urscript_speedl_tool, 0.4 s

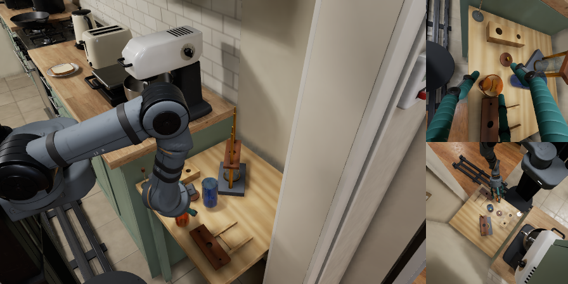R -114 787 658, 5 81 58, 9 -59 80, 86. Base. Camera 890, -1 62 78, 100 1 0

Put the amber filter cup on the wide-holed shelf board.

speedl(in_tool([-0.001, -0.006, 0.022, 0.00, 0.00, 0.00]), a=5)
rq_move(83)
set_base([0.000, 0.000, 0.000])
